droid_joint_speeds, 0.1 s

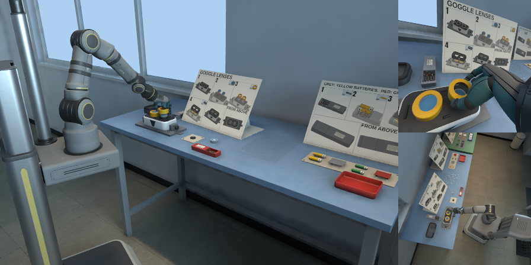R joints -38 14 -17 126 52 -6 2, 498 176 108, 20 46 -87, 92 -39 0, 31, tips 13 9 104, 12 69 105, 5 37 53. Torso joints 507. Base. Camera -140 -1248 586, 48 80 -37, 85 -52 -2

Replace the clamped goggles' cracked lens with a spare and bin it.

[0.51, 0.14, 0.51, 0.00, -0.54, -0.16, 0.47, 0.80, 0.000, 0.000, 0.000, 0.000, 0.000, 0.000, 0.000, 0.000, 0.000, 0.000, 0.000, 0.000, 0.00]
